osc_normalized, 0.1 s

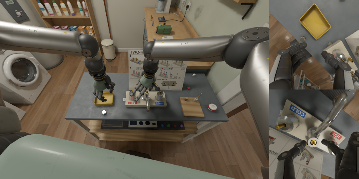R 543 16 115, -2 0 -100, -72 69 1, 42, tips 0 -31 145, 23 100 131, 0 29 147, -23 103 129. L 440 244 165, 1 0 -100, 84 -54 1, 42, tips 0 31 144, 23 -29 146, 0 -29 146, -23 -30 146. Base. Head 11 53. Camera 128 16 678, 59 11 -80, 19 -98 0

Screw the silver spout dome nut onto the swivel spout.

[0.000, 0.000, 0.000, 0.000, 0.000, 0.000, 0.33, 0.000, 0.000, 0.000, 0.000, 0.007, -0.008, 0.000, 0.000, 0.000, 0.000, 0.000, 0.000, 0.000, 0.000, 0.000, 0.000, 0.000, 0.000, 0.34, 0.000, 0.000, 0.000, 0.000, 0.000, 0.000, 0.000, 0.000, 0.000, 0.000, 0.000, 0.000, 0.000, 0.000, 0.000, 0.000, 0.000]
